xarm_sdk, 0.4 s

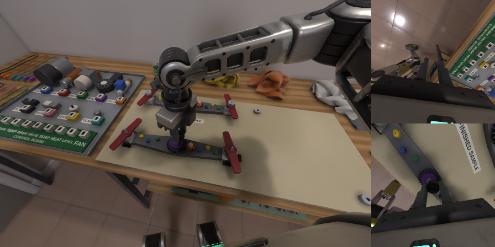R 372 -37 923, 0 -1 -100, 74 -68 0, 29. L 301 430 1014, 0 0 -100, 100 -10 0, 24. Base. Head -10 49. Camera 116 -13 1269, 64 -11 -76, -17 -99 0
right.set_servo_cartesian([372.3, -37.4, 923.1, 179.8, 0.2, 47.4])
right.set_gripper_position(226)
left.set_servo_cartesian([300.6, 429.8, 1014.1, -179.9, 0.0, 84.3])
left.set_gripper_position(186)
base.move(0.0, 0.0, 0.0)
head.move(-9.7, 49.4)

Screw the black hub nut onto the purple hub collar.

right.set_servo_cartesian([366.9, -26.7, 923.3, 180.1, -0.2, 48.9])
right.set_gripper_position(0)
left.set_servo_cartesian([300.3, 429.9, 1014.1, -179.9, 0.0, 84.3])
base.move(0.0, -0.1, 0.0)
head.move(-9.6, 49.4)
